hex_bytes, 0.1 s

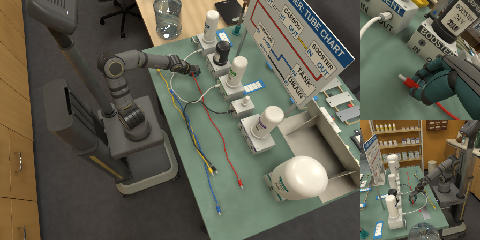R 73 1021 746, 0 99 14, 96 -4 27, 8, tips 13 31 103, 20 52 105, 5 51 105. Base. Camera 1043, 0 91 41, 100 0 0

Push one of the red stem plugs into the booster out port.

8198067EC7D97F791CFFF800800800800800800800800800800800800
